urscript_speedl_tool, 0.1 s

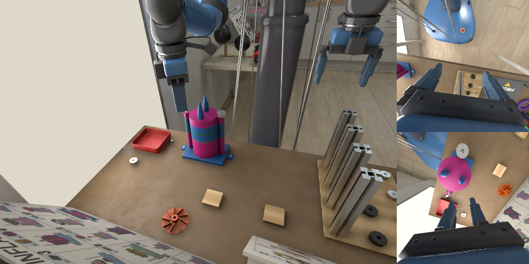R -70 259 476, 0 100 0, 20 0 -98, 33. L 360 249 524, 0 100 0, 93 0 -36, 94. Base. Camera 462, -5 60 80, 100 8 0

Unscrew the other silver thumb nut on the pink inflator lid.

speedl(in_tool([0.155, -0.005, -0.062, 0.01, 0.02, 1.85]), a=5) # right
rq_move(164) # right
speedl(in_tool([0.000, 0.000, 0.000, 0.00, 0.00, 0.00]), a=5) # left
rq_move(0) # left
set_base([0.000, 0.000, 0.00])
